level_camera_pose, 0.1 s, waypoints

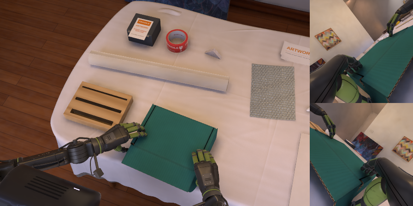R 66 1288 530, -9 81 58, -13 -58 80, 85, tips 16 -3 124, 21 97 125, 4 96 125, -13 97 122, -27 96 106. L -160 1288 640, 52 80 28, -71 59 -39, 83, tips 15 2 125, 21 -95 126, 4 -96 126, -13 -94 122, -28 -93 108. Base. Camera 1353, -6 85 53, 100 7 0
R516822383491581558487442580085t500500500i500500500m500500500r500500500l500500500 L460822410552580528429559461083t500500500i500500500m500500500r500500500l500500500 B500500500

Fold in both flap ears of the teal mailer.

R516822382491582557487442581085t500501501i499500500m500501501l499501500 L460822409552581528429559461085t500501500i500499500m500499500r500497500l500495498
